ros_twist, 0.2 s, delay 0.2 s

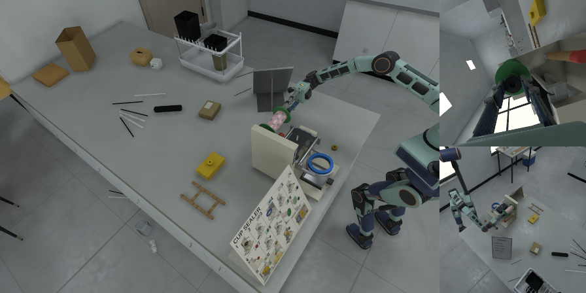R 484 513 270, -46 89 -2, -8 -7 -99, 41. Base. Camera -332 1090 1243, 61 -15 -78, -38 -92 -11

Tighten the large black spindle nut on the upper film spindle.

twist: {linear: {x: 0.000, y: 0.000, z: 0.000}, angular: {x: 0.00, y: 0.00, z: 0.00}}
gripper: {position: 0.051}
cmd_vel: {linear: {x: 0.000, y: 0.000}, angular: {z: 0.00}}
